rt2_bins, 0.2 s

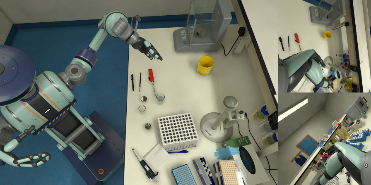R 363 -58 1457, 14 98 -13, 99 -14 -2, 96, tips 15 -12 123, 21 106 124, 4 106 125, -13 107 122. L 374 534 1366, 98 -5 -21, 15 -55 82, 26, tips 16 -17 124, 16 -74 125, 6 -44 74, -10 -40 65. Camera 760 98 2094, -39 29 -88, 70 71 -7

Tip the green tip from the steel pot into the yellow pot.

0 128 128 128 128 128 128 0 128 128 128 128 128 128 128 128 128 128 128 128 138 129 87 99 142 127 171 128 127 128 128 128 128 128 128 128 128 128 128
